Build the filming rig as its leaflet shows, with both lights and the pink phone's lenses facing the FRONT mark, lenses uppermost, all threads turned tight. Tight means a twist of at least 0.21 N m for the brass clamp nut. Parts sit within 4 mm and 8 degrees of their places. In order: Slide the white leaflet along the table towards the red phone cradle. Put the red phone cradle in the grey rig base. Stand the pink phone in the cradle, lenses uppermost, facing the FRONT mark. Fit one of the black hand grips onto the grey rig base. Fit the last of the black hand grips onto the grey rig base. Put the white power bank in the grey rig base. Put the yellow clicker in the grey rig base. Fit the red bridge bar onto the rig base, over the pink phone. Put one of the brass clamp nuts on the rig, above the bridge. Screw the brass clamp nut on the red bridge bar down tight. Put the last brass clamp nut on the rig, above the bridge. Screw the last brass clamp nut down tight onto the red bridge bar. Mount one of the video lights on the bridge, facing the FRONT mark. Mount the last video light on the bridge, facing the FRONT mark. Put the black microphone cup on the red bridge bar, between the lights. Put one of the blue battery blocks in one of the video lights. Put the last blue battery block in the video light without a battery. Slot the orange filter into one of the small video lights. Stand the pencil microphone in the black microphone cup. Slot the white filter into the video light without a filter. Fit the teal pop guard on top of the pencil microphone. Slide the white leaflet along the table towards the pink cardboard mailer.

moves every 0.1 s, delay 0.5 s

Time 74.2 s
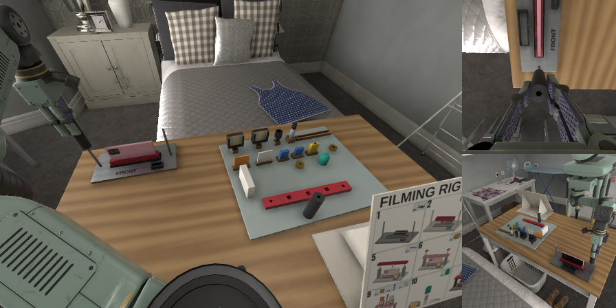C545 R383586364500600500520500402027e415552284 E488546

R502521501
R502512501500500500510
R501505500
hold
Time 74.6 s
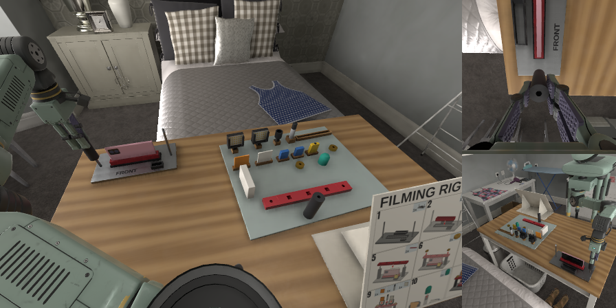C545 R383600364500600500520500402027e411559280 E488546

R499500500
hold
hold
hold
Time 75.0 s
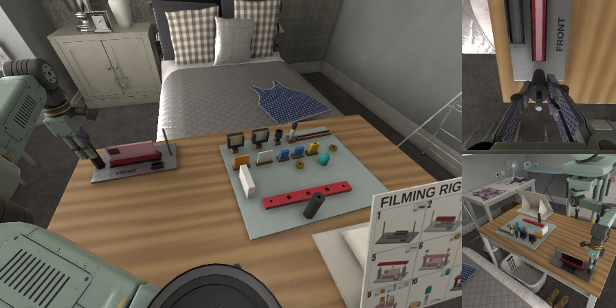C545 R383609364500600500520500402028e410564279 E488546

hold
hold
R499500499
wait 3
R500486500
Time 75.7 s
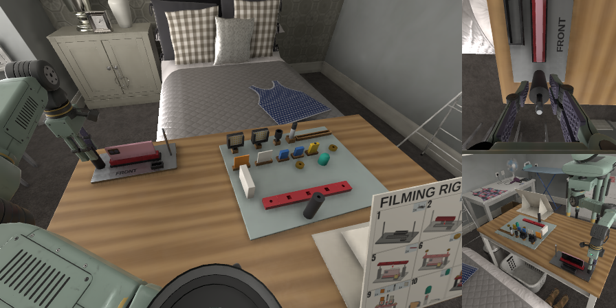C545 R383610364500600500520500402037e410564279 E488546

R501471500
R505458499
R510453497
R522455494
R536463491500500500504e503473484
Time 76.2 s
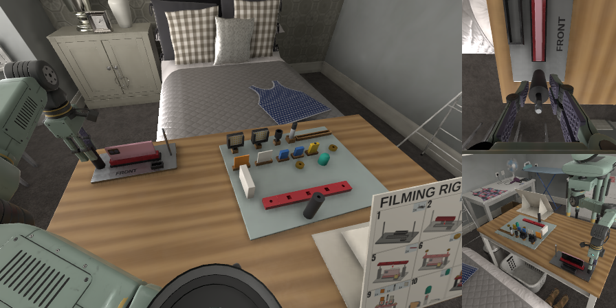C545 R383610363500600500520500402037e410564278 E488546

R545473488e501476478
R548481486
R551488486
R553492486
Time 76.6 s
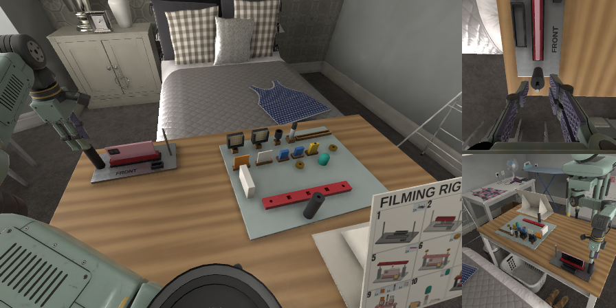C545 R385594363500600500520500402037e412556279 E488546

R555494486
R554497486
R553499486
R554500486
